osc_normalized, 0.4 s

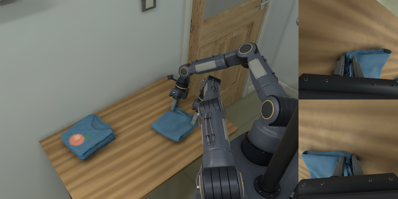R 567 -228 19, 0 40 -92, 0 -92 -40, 18. L 421 -217 21, 3 47 -88, 0 88 47, 18. Base. Camera -76 630 1105, 50 -52 -69, -73 -68 -2

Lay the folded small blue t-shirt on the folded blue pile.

[-0.002, 0.008, 0.000, 0.064, -0.002, 0.002, 0.77, -0.003, 0.007, 0.010, 0.050, -0.011, -0.006, 0.76, 0.000, 0.000, 0.000]
